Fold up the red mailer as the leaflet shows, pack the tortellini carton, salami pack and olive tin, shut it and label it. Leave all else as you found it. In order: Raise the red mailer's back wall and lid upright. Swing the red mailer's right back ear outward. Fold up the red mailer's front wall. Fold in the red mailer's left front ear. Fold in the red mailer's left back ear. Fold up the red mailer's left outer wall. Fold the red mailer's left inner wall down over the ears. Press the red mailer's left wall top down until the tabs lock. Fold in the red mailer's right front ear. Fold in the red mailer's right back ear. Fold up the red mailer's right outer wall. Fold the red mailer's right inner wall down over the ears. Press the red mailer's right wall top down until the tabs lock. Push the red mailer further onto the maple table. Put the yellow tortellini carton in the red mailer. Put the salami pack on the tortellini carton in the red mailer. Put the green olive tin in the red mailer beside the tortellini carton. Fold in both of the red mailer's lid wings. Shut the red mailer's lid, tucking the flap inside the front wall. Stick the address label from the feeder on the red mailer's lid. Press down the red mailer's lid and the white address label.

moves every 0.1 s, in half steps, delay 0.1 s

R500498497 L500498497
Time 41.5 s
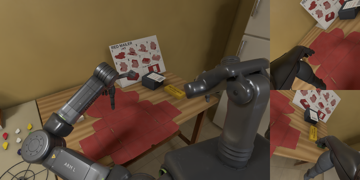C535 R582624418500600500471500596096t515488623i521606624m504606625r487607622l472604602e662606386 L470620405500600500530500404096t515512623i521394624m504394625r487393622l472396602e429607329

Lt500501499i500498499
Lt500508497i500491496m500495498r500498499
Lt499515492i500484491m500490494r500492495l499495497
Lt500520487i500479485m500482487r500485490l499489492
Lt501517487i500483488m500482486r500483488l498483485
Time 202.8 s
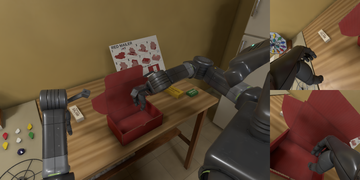C535 R503628404496600506446493584024t515518624i521555626m504559625r488554622l472590609e580593429 L429625368504600494557493418061t515491625i521416625m504415625r487414621l472412609e456619288

Rm500496500
Ri500497500m500496500
Rm500496500
Ri500499500m500495500
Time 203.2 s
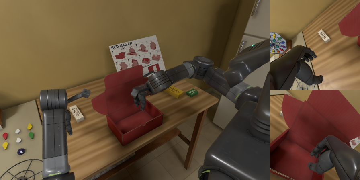C535 R503628404496600506446493584020t515518624i521551626m504555625r488552621l472590609e580593429 L429625368504600494557493418061t515491625i521416625m504415625r487414621l472412609e456619288

Rt500506500i500498499m499500500
Rt500513498i500495498m500499499
Rt500507500i500503501m500498500l500496500
Rt500505501
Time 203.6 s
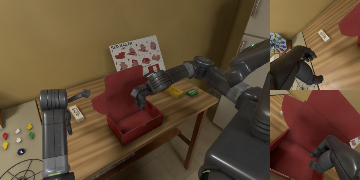C535 R503628404496600506446493584006t515527623i520544623m504552625r488552621l472589609e580593429 L429625368504600494557493418061t515491625i521416625m504415625r487414621l472412609e456619288

Rt500503501l500496500
Rt500505500l500495500
Rt500507500l500495500
R520500511500494500500t500502500i500508499m500511500r500508500l500483500
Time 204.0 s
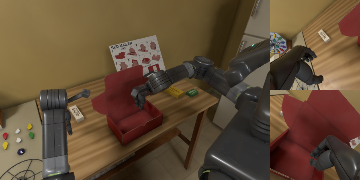C535 R503628404496600506446493584003t515532624i521549625m504550625r488552621l472582609e580593429 L429625368504600494557493418061t515491625i521416625m504415625r487414621l472412609e456619288

R555504533500482500500t500495500i500517501m500516501r500514500l500488500
R583506550500472500500t500488500i500521500m500518500r500518500l500498500
R594508556500468500500t500484500i500520500m500517500r500518501l500510500
R593508554500468500500t500482500i500520500m500515500r500518501l501514500e643516525
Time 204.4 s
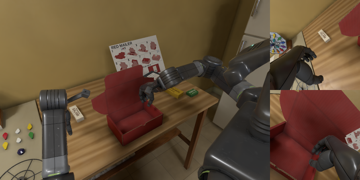C535 R518630413495600505432493573033t515522625i521570625m504570625r488570621l472576610e602596437 L429625368504600494557493418061t515491625i521416625m504415625r487414621l472412609e456619288

R589508553500468500500t500482500i500520500m500517500r500520500l500516499e647514512
R586508553500468500500t500482500i500519500m500519500r500519500l500515497e646514497
R584510557499466499500
R575506558500466500500
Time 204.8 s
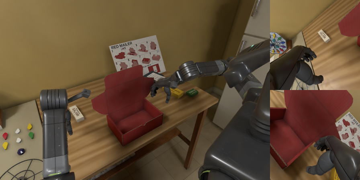C535 R536632424494600504416493554077t515501625i521593626m504592626r488593622l472593608e634599437 L429625368504600494557493418061t515491625i521416625m504415625r487414621l472412609e456619288

R562506557500464500500
R549504555500464500500
R539502554500464500500
R532502553500464500500
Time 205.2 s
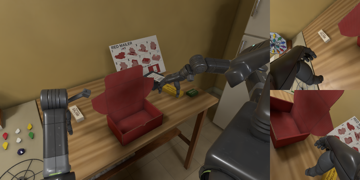C535 R547633435493600502406493533081t515499625i521594625m504594625r488595622l473593608e649601432 L429625368504600494557493418061t515491625i521416625m504415625r487414621l472412609e456619288

R528502551500462500500
R525502551501462499500
R524500550501464499500
R522502548500464500500
